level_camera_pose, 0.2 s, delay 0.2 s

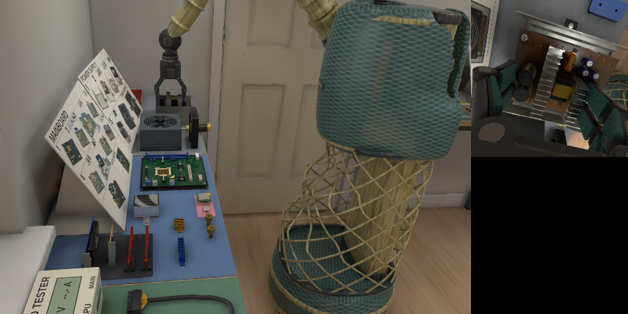R -228 536 1556, 1 100 0, 99 -1 17, 88. Base. Camera 638, 3 45 89, 100 -7 0
R443634639501600500599499517088 B500500500

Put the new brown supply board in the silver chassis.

R443642639501600500599499517080
